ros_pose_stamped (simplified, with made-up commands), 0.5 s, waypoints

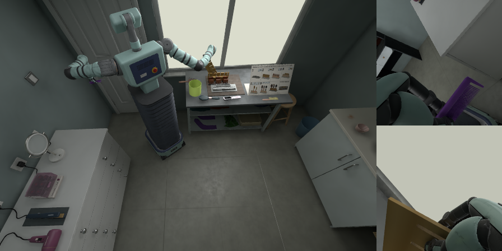R 18 -741 990, -3 -5 -100, 81 -58 1, 0, tips 13 34 104, 19 46 106, 4 47 106. L 411 349 1031, 6 -24 -97, 91 -38 15, 0, tips 13 -31 104, 18 -41 105, 3 -42 105. Base. Camera -1093 342 1996, 47 -32 -82, -61 -80 -4
right_pose: {position: {x: 0.0181, y: -0.7405, z: 0.9901}, orientation: {x: 0.890, y: 0.455, z: -0.026, w: 0.017}}
right_gripper: {position: 0.0000}
right_thumb: {thumb_x: 0.0135, thumb_y: 0.0341, thumb_z: 0.1045}
right_index: {index_x: 0.0190, index_y: 0.0460, index_z: 0.1056}
right_middle: {middle_x: 0.0039, middle_y: 0.0466, middle_z: 0.1059}
left_pose: {position: {x: 0.4114, y: 0.3490, z: 1.0308}, orientation: {x: 0.829, y: 0.544, z: -0.041, w: 0.120}}
left_gripper: {position: 0.0000}
left_thumb: {thumb_x: 0.0127, thumb_y: -0.0312, thumb_z: 0.1041}
left_index: {index_x: 0.0178, index_y: -0.0415, index_z: 0.1053}
left_middle: {middle_x: 0.0033, middle_y: -0.0423, middle_z: 0.1051}
base: {forward: 0.0000, left: 0.0000, turn_left: 0.000}

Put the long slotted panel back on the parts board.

right_pose: {position: {x: 0.0652, y: -0.6732, z: 0.9536}, orientation: {x: 0.864, y: 0.446, z: -0.206, w: 0.113}}
right_thumb: {thumb_x: 0.0162, thumb_y: 0.0546, thumb_z: 0.0952}
right_index: {index_x: 0.0171, index_y: 0.0344, index_z: 0.1006}
right_middle: {middle_x: 0.0037, middle_y: 0.0384, middle_z: 0.1016}
left_pose: {position: {x: 0.4116, y: 0.3494, z: 1.0306}, orientation: {x: 0.829, y: 0.544, z: -0.041, w: 0.120}}
left_thumb: {thumb_x: 0.0147, thumb_y: -0.0438, thumb_z: 0.0992}
left_index: {index_x: 0.0174, index_y: -0.0362, index_z: 0.1037}
left_middle: {middle_x: 0.0036, middle_y: -0.0387, middle_z: 0.1032}
